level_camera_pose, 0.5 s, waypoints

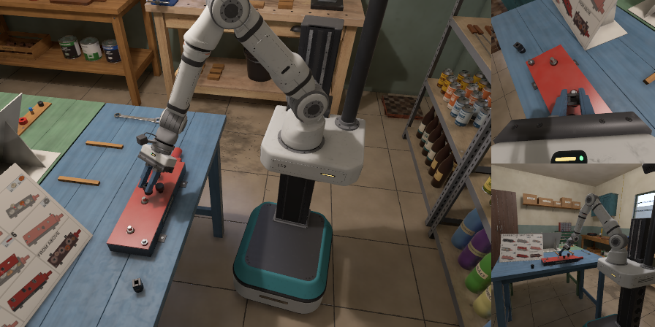R -303 800 746, -41 75 -52, -80 -1 61, 21. Base. Camera 898, 1 68 73, 100 -1 0
R424700436459575448420499561021 B500500500

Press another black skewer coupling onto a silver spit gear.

R423700434459575448420499561009 B501500500
